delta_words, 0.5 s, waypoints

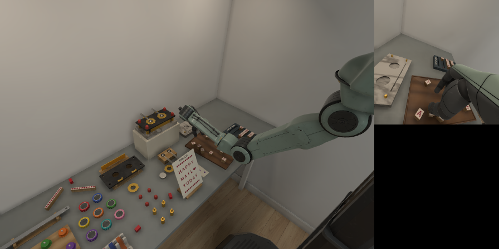R 118 820 959, -6 99 14, 91 0 42, 15, tips 19 32 149, 20 81 150, 8 52 90, -13 48 80. Base. Camera 931, 3 62 79, 100 -5 0

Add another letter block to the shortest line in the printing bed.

R left 25 down 18 near 21 tipaway 3 cw 8 tipleft 1 close 1t500500500i500500500m500500500r500500500
